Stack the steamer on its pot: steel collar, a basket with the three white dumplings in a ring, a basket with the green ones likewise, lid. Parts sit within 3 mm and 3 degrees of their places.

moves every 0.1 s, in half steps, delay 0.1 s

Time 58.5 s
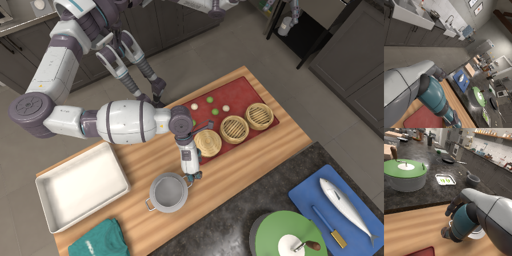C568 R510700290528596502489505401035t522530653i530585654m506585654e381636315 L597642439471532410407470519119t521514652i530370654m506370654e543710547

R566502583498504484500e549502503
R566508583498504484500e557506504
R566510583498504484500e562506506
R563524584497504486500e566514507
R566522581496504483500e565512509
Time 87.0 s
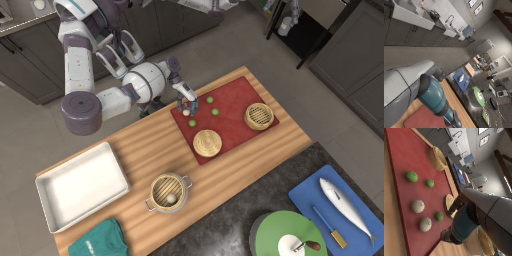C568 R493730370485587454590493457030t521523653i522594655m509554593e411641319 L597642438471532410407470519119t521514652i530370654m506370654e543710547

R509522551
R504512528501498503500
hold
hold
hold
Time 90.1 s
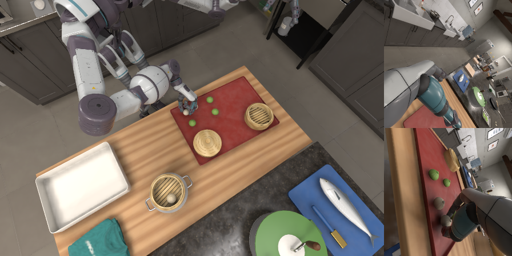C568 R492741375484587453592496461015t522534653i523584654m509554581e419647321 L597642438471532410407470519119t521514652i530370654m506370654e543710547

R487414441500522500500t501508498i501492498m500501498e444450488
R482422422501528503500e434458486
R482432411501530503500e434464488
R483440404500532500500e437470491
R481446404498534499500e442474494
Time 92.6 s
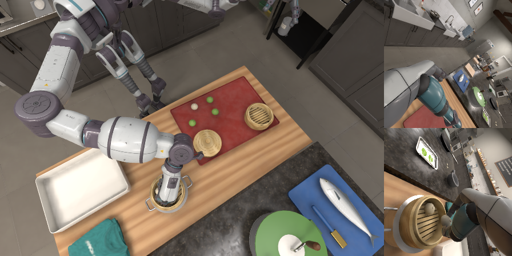C568 R468705264449586498498496400014t522534653i523582654m509555579e386635315 L597642438471532410407470519119t521514652i530370654m506370654e543710547

hold
R496520500501500498500
R491540501502500496500
R491548501
R496544500e501514498
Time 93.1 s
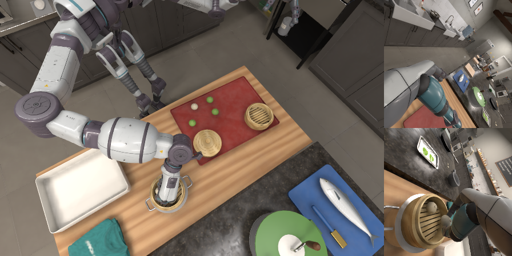C568 R468709264450587498499497400014t522534653i523582654m509555579e384637315 L597642439471532410407470519119t521514652i530370654m506370654e543710547

R499538502e504506500
R502528501
R502514501
hold
hold
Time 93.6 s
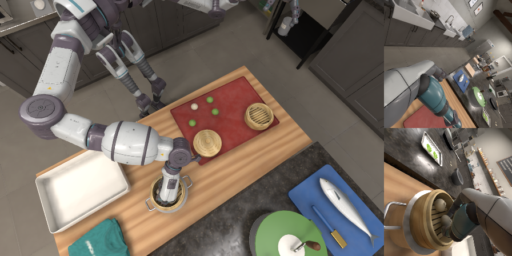C568 R467717264451587498499497400014t522534653i523582654m509555579e385639315 L597642439471532410407470519119t521514652i530370654m506370654e543710547

hold
R498500499
R498498499
R498498499
R498500499t501506499i501495499m500501500
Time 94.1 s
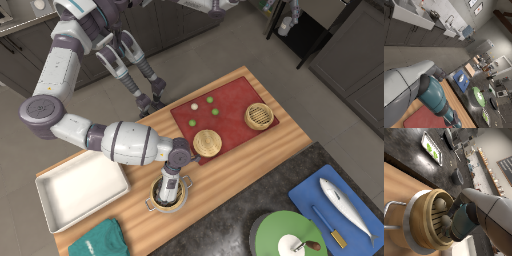C568 R467717264451587498499497400014t522534653i523582654m509555579e385639315 L597642438471532410407470519119t521514652i530370654m506370654e543710547

R498502499t500502500i500498500m500501500
Rt500499500i500501500m500499500
Rm500499500
Rt500499500i500501500
Rt500499500i500501500
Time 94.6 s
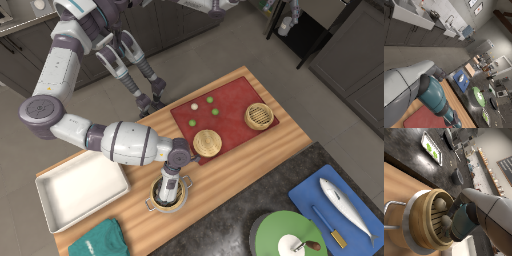C568 R467717264451587498499497400016t522533653i523584654m509555579e384639315 L597642438471532410407470519119t521514652i530370654m506370654e543710547

Rt500497500i499503500
Rt500496500i499504500
Ri500502500
Rt500497500i500501500m500500505
Rm500500507
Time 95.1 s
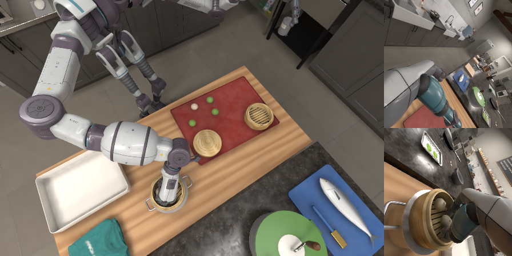C568 R467717264451587498499497400022t521529653i522588654m509555579e384639315 L597642438471532410407470519119t521514652i530370654m506370654e543710547

Ri500501500m500500507
Rt500499500m500500508
Ri500501500m500500507
hold
R502496501t500497500i499503500
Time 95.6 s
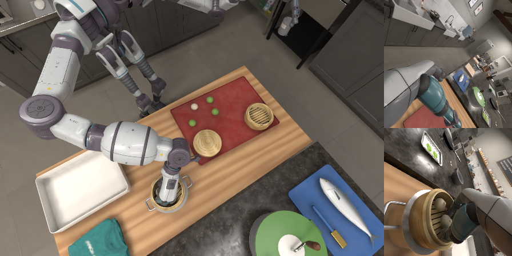C568 R467717264451587498499497400024t521527653i522589654m509554590e384639315 L597642438471532410407470519119t521514652i530370654m506370654e543710547

R511468500t500496500i499504500m500500501
R520436504501498498500
R532420528505492493500e494468504
R536428554512482487500e481470503
R537456578515476485500m500500501e469480502
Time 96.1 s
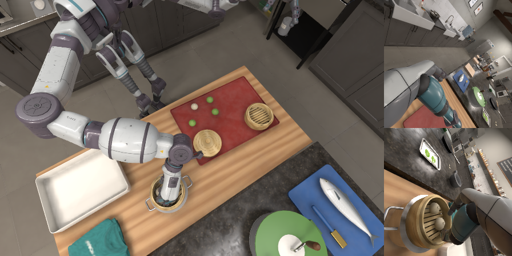C568 R471707266453588498501498400029t521524653i522593654m509554592e384635315 L597642438471532410407470519119t521514652i530370654m506370654e543710547

R534484592516472481500e463496500
R529504594517472479500e455510499
R526512589520472478500e457510500
R522516583519472480500
R521516580519472480500
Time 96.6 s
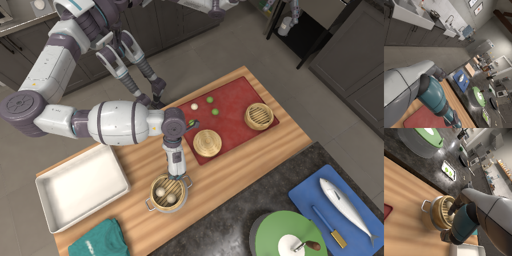C568 R480702289468595501527510404030t521523653i522593654m509554593e375634315 L597642438471532410407470520119t521514652i530370654m506370654e543710547

R518522577522472479500
R519522575522472479500
R518524572520472478500
R518524572520470478500e460518503
R516526571520470478500e462518504
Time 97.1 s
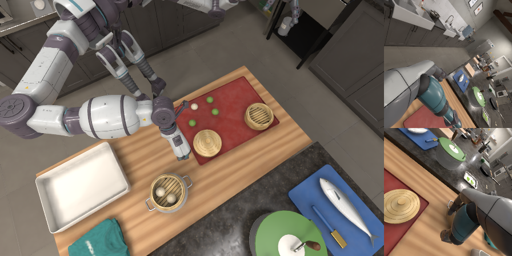C568 R486707310484598511553518417030t521523653i522593654m509554593e365640315 L597642439471532410407470520119t521514652i530370654m506370654e543710547

R517524570520472478500e466520503
R517528570520472478500e471526503
R518530568520472478500e471522503
R519528570520472478500
R519528570520472478500
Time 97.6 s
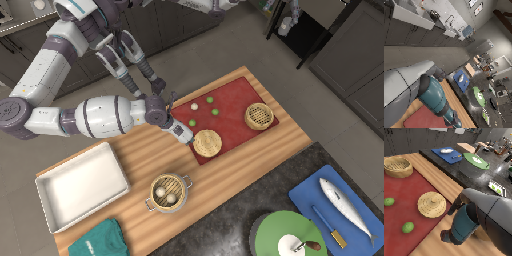C568 R491714329497597524576518438030t521523653i522593654m509554593e358644316 L597642439471532410407470519119t521514652i530370654m506370654e543710547

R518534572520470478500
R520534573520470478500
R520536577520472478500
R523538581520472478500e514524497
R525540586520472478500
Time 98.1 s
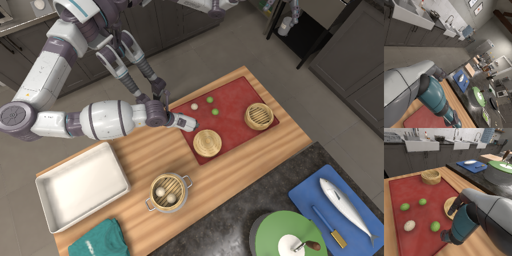C568 R496722350505591540592511463030t521523653i522593654m509554593e357651316 L597642438471532410407470519119t521514652i530370654m506370654e543710547

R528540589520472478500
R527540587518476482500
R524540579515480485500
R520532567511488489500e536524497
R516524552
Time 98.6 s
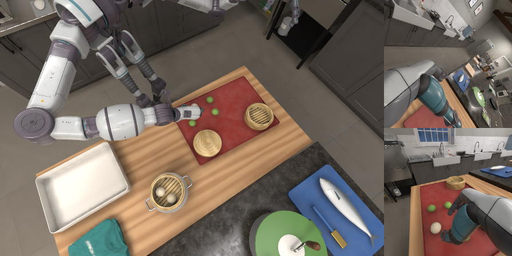C568 R503731373508583555599499487030t521523653i522593654m509554593e365660315 L597642438471532410407470519119t521514652i530370654m506370654e543710547

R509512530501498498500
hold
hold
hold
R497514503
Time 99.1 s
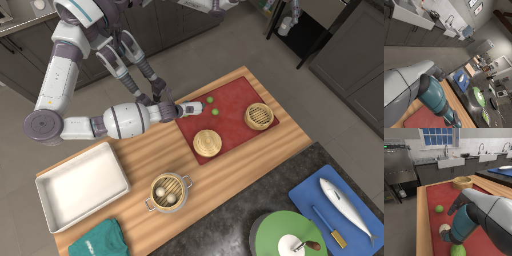C568 R505734380509582557599497489030t521523653i522593654m509554593e370661315 L597642439471532410407470519119t521514652i530370654m506370654e543710547

R497530507503500499500
R497538512
R498534510
R501528509
R501524509
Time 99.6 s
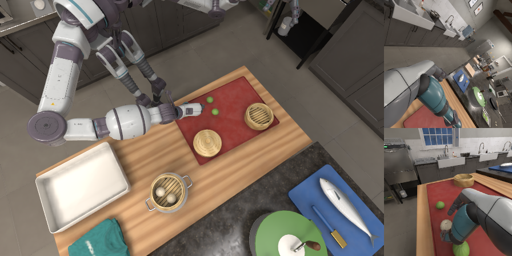C568 R504741382509581558599496489030t521523653i522593654m509554593e371665315 L597642438471532410407470519119t521514652i530370654m506370654e543710547

R500514506
R499506502
hold
Rt500501500i500499500
Rt500505500i501496500
Rt500508500i501492500
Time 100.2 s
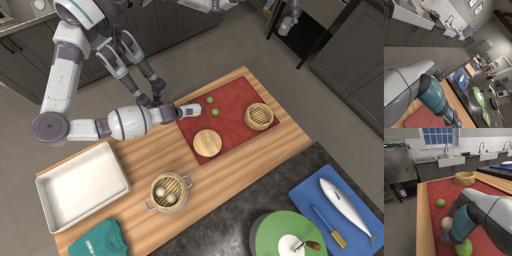C568 R504744383509581558599497489029t522523653i522593654m509554593e372666315 L597642439471532410407470519119t521514652i530370654m506370654e543710547

Rt499511500i501490500
Rt499500500i500499500
Rt499503499i500497499m500500498
Rt500506498i501494498m500499496
hold
Rt500507499i501493499m500500496
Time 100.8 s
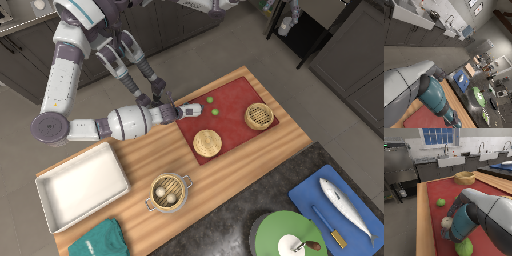C568 R504744383509581558599497489020t522529653i522586654m509554591e372666315 L597642439471532410407470519119t521514652i530370654m506370654e543710547

Rm500500496
Rm500500496
Ri500495499m500500496
Rt499503500i500498500m500500496
R501494498t499502500i500499500
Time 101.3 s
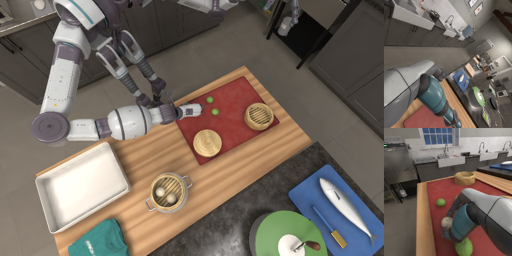C568 R504744383509581558599496489018t523531653i523585654m509554585e372666315 L597642438471532410407470519119t521514652i530370654m506370654e543710547

R500468496500502500500m500501499e490482498
R498438488t500503500i500497500e484468498
R493416474500504500500m500501501e468462500
R488412456500506500500e456462502
R483412441500506500500t501504499i501496499m500500501
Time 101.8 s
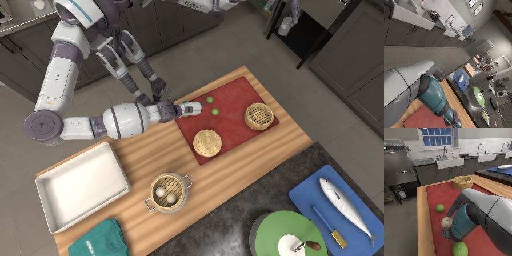C568 R504733380510581558599497487019t522531653i522585655m509555583e368661315 L597642439471532410407470519119t521514652i530370654m506370654e543710547

R481418434500506500500t501505499i501495499
R482422428500508500500i501494499
R482428423502508501500i500496499m500500499
R479432420502508501500
R478434416500508500500e461480510
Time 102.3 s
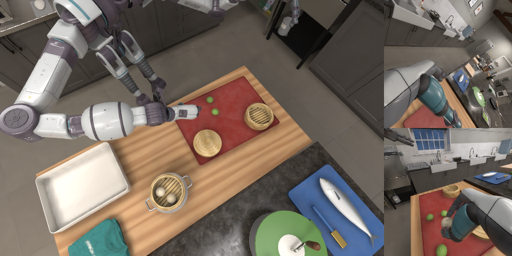C568 R500712363515581557598496480018t522531653i523584654m509555584e354654316 L597642438471532410407470520119t521514652i530370654m506370654e543710547

R479438414499508502500i500497500m500500501
R477444413499508502500
R476450410500508500500i500496500
R478452407500510500500t500503499
R477458404500510500500
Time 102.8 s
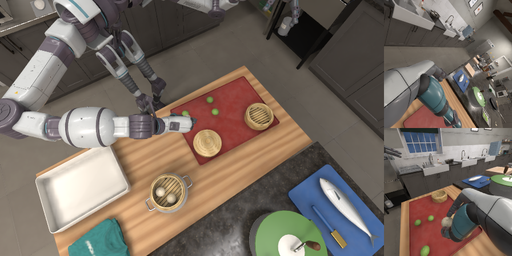C568 R494696339519581556596496473017t522532653i522585655m509555584e344651319 L597642439471532410407470519119t521514652i530370654m506370654e543710547

R475464403500510500500e483490506
R475472401500510500500e485490505
R474478399497508501500e495494502
R473488396499508502500e497500501
R475496397500510500500t501504500e500500500
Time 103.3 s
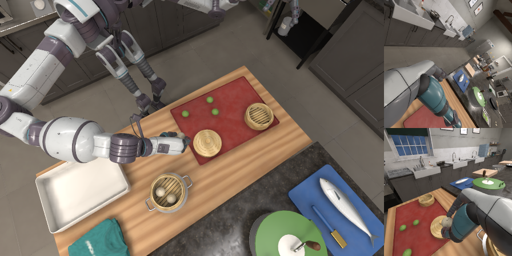C568 R488687313523581554593497465018t522531653i523584655m509555584e340649320 L597643439471532410407470519119t521514652i530370654m506370654e543710547

R475514397500510500500e505504498
R476522400498508499500e510506496
R477536404497506501500t501505499i501495499m500500499e512508496
R478548411499506502500t501506499i501494499m500500498
R482554423500506500500t500507498i501493498m500500497
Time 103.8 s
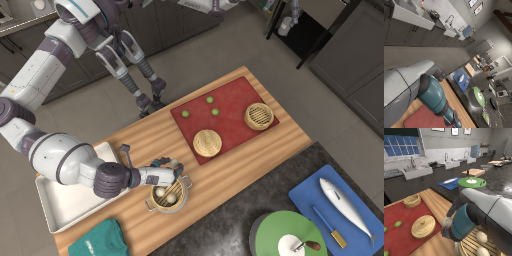C568 R482691286527581552591496458017t522532653i523584655m509555584e342651320 L597643438471532410407470519119t521514652i530370654m506370654e543710547

R484558439498506499500t500508498i501492498m500501497
R488550454m500501497
R491538468t501509498i501492498
R498522484t501508499
hold
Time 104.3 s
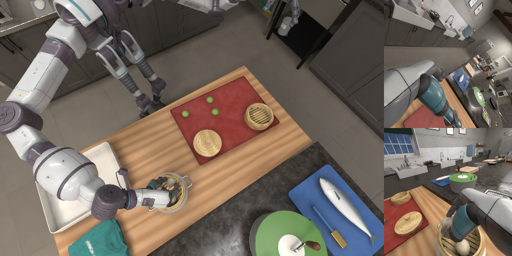C568 R478704271529581551589496455016t522533653i523583654m509556579e346655318 L597642438471532410406470519119t521514652i530370654m506370654e543710547

Rt500505499i500495499
Rt500503500i500498500m500500501
R498502499m500499503
R496520498m500499504
R496538498502500501500t500504499i500496499
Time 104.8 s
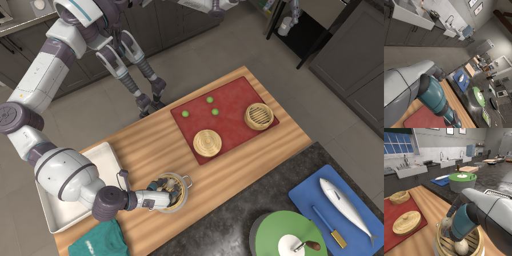C568 R478705270529581550589496455017t522532653i523584655m509556580e347655318 L597642439471532410407470519119t521514652i530370654m506370654e543710547

R496548498e502508501
R498546499e502506501
R500536500
R499528502
R499516502
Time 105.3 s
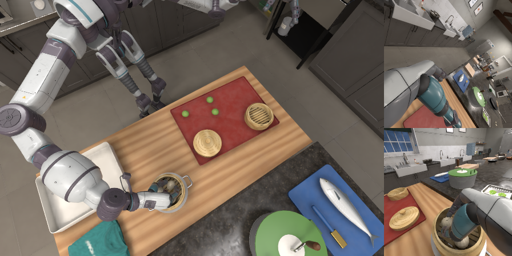C568 R478716270529581551589497455017t522532653i523584655m509555583e347657318 L597642438471532410407470519119t521514652i530370654m506370654e543710547

R500506500
hold
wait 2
R502498501
hold
R502500501i500497500m500500501
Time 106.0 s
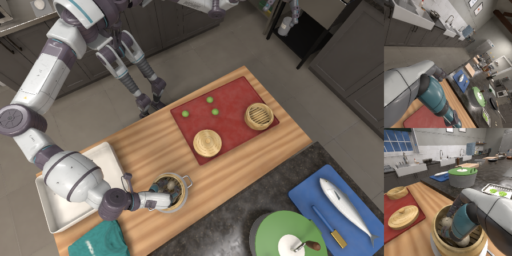C568 R478718270529581551589497455017t522532653i523584655m509555583e348658318 L597642438471532410407470519119t521514652i530370654m506370654e543710547

Rt500501500i500499500
Rt500499500i500501500m500500499
Rm500500499
Rt500499500
Rt500499500i500501500
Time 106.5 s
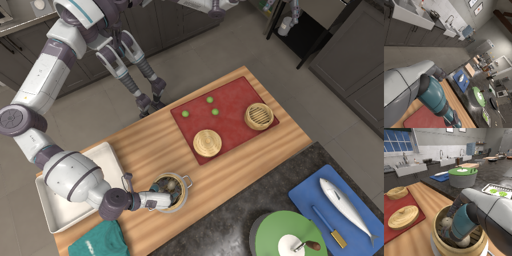C568 R478718270529581551589497455019t522531653i523585655m509555583e348658318 L597642438471532410407470519119t521514652i530370654m506370654e543710547

Rt500497500i499503500
Rt500496500i499504500
hold
Ri500501500m500500504
Rm500500507
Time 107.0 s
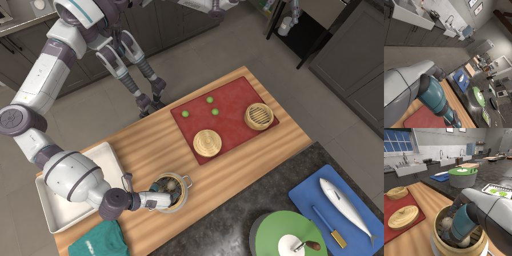C568 R478718270529581551589497455024t522527653i522589655m509555583e348658318 L597642438471532410407470519119t521514652i530370654m506370654e543710547

Rt499500500m499500507
Rm499500506
Rm500500503
Rm500500502
Rm500500501
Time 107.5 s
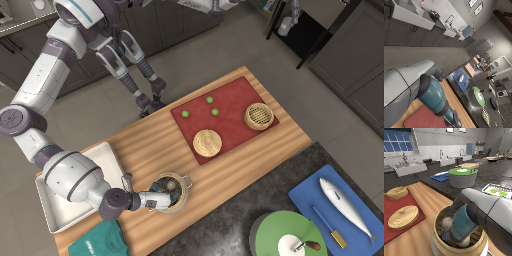C568 R478718270529581551589497455025t521527653i522589655m509554592e348658318 L597642438471532410407470519119t521514652i530370654m506370654e543710547

Rm500500501
R499496497
R495470491
R492438484500502500500
R499414487500506500500
R514410502502512501500e490470503
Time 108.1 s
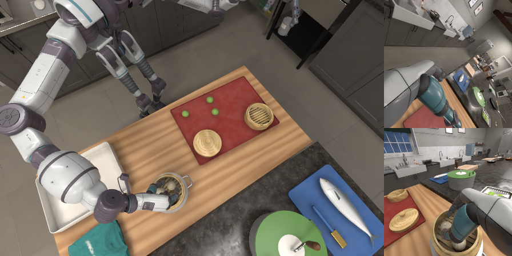C568 R477709268530581551589497454024t521527653i522589655m509554592e347657318 L597642438471532410407470519119t521514652i530370654m506370654e543710547

R544432529502516501500e498472499
R571462553502518501500e502480501
R584492569502520501500e510488497
R585504572500522500500e515486495
R583516573500524500500e522488494
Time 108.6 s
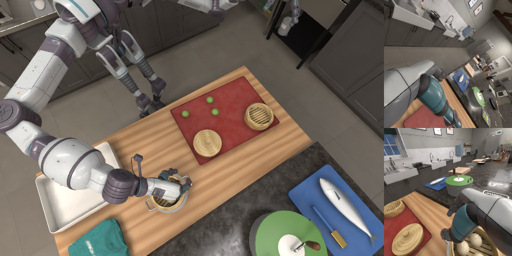C568 R492697279537580547580498440024t521527653i522589655m509554592e348651318 L597642439471532410406470519119t521514652i530370654m506370654e543710547

R581514572501526498500e526486493
R579518571501526498500e538482492
R576526572503526499500
R581524572503526499500e554506490
R579530571502528501500e563520489
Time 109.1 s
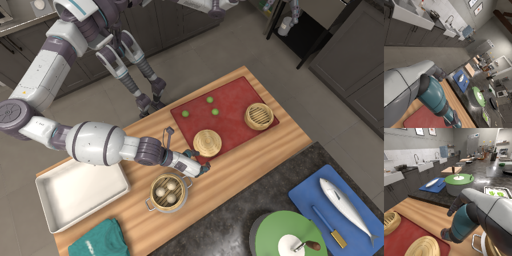C568 R513702297547580538564499423024t521527653i522589655m509554592e356647316 L596642439471532410406470519119t521514652i530370654m506370654e543710547

R579530571502530501500e575522490
R581528572502530501500e584522491
R580528574500530500500e591522494
R580534574500530500500e602526498
R582530574502530501500e609526503
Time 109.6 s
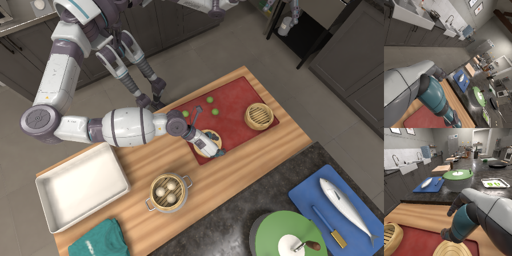C568 R534709316555579526542500409024t521527653i522589655m509554592e376652314 L597642438471532410407470519119t521514652i530370654m506370654e543710547

R580534574502530501500e619528510
R581534572502530501500e625528516
R581532572502530501500e628524524
R580532574501528503500e631526534
R580532574501528503500e632528543
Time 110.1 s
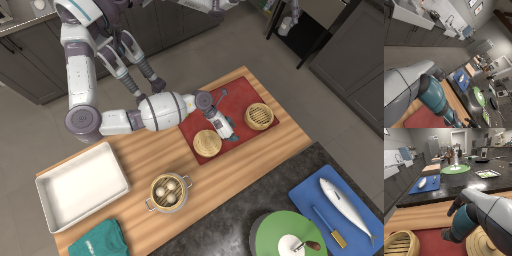C568 R556717335561578513518502402024t521527653i522589655m509554592e406659317 L597642438471532410407470519119t521514652i530370654m506370654e543710547

R579532576501526503500e629528550
R582532574501524503500e626526558
R582530574499522502500e622522565
R580528574499522502500e615526573
R574522567500518500500e602522572
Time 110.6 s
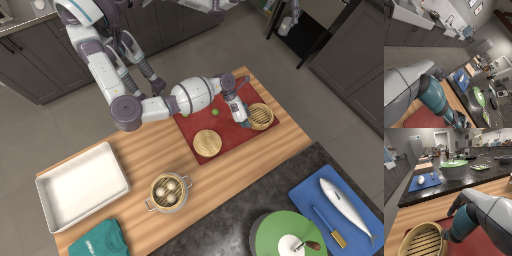C568 R577724354561579500497503400024t521527653i522589655m509554592e439665331 L597642438471532410407470519119t521514652i530370654m506370654e543710547

R566518560502514501500e587516568
R552516547499510502500e566514555
R541508536500504500500e547508543
R522506520
hold
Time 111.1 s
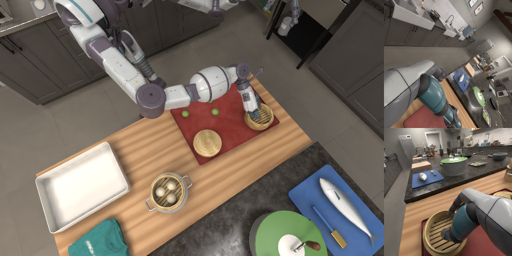C568 R592728367561579495487504401024t521527653i522589655m509554592e460670347 L597642439471532410407470519119t521514652i530370654m506370654e543710547

R498502499
hold
hold
hold
Rt500498500i500503500m500500501
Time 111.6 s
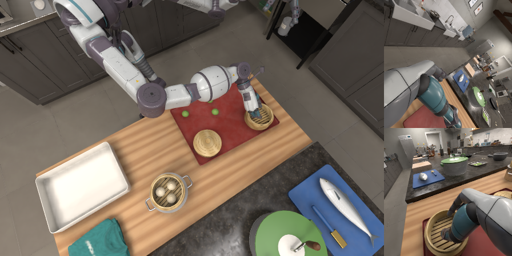C568 R592728367561579496488504401024t521527653i522589655m509554592e460670348 L597642438471532410407470519119t521514652i530370654m506370654e543710547

Rt500484501i500521498m499503509
Rt499459497i500546490m497530538
Rt500442486i501558481m496576546
Rt498447479i508548480m498591531
Rt499467481i508525486m500579502
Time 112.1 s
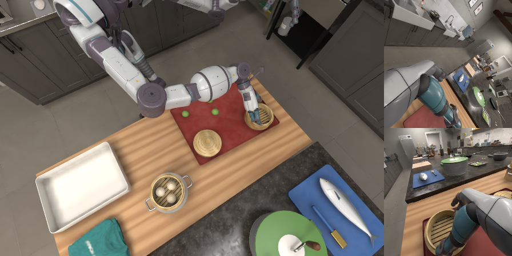C568 R592728367561579496488504401119t521480648i523640643m505600639e460670348 L597642438471532410407470519119t521514652i530370654m506370654e543710547

Rt501485486i506512491
Rm501517493
Rm500505497
Rt500499499
R502504501t500503502i500498503m500496503
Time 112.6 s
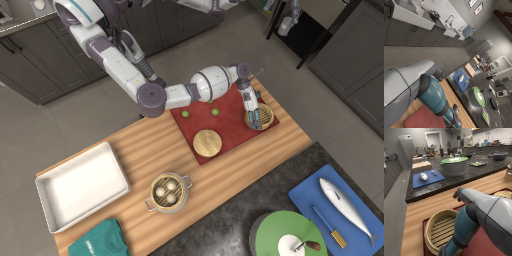C568 R592728367561579496488504401119t521456630i530659630m506660632e460670348 L597642438471532410407470519119t521514652i530370654m506370654e543710547

R504514500t500505504i500496505m500494505
R508522501i500496505m500495505
R510526502497500501500t500504505i500494505m500495504
R509526499t500504505i500495505m500496504
R509526499t500502504i500499501m499500500
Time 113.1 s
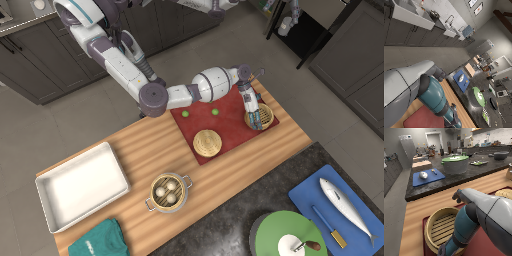C568 R594732367561579495488503401119t521462636i530654636m506654638e462672350 L597642438471532410407470519119t521514652i530370654m506370654e543710547

R509522499t500503501i500496502m500498501
R509520499t500499499i500499501m500499501e508506507
R506520500t500501500i500498501m501500500e506504507
R504518500t500504502i500497502m500499500
R505510498t500509505i500493503m500497501
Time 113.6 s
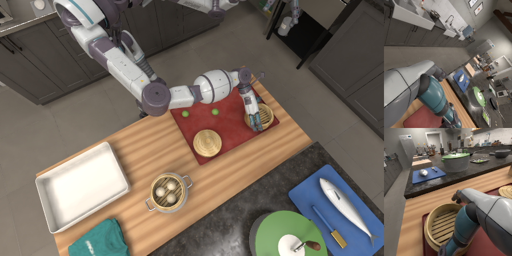C568 R596738367561579495488503401119t521464638i530650639m506652639e463675352 L597642438471532410407470519119t521514652i530370654m506370654e543710547

Ri500494503
R499502502t500505503
Rt500499500i500500501m500500501
R500502500
Ri500499501
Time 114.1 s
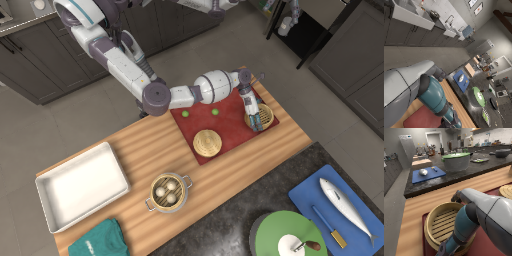C568 R596739367561579495488503401119t522471642i530646642m506649641e464676353 L597642438471532410407470519119t521514652i530370654m506370654e543710547

Rt500502502i500498501m500499501
Rt500503502i500497501m500498500
Rt500504502
Rt500504502i500496502m500498501
Rt499505502i500496502m500498501
Rt499506503i500494503m500497502
